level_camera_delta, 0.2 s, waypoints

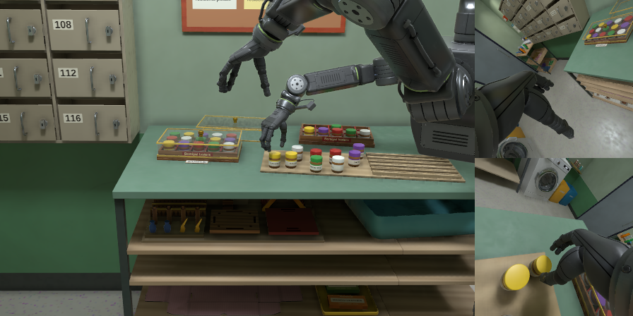R 123 502 1512, 0 100 0, -79 0 -62, 47, tips 13 9 105, 20 69 106, 5 69 105, -9 34 55, -18 33 50. L 23 232 1090, 0 100 0, 87 0 -50, 81, tips 13 10 103, 18 -89 104, 3 -90 105, -11 -90 102, -24 -88 86. Base. Camera 581, 0 34 94, 100 -1 0

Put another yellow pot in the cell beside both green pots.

R500507501500500500499t500500500i500500500m500500500r500500499l500500500 L500500500 B500500500
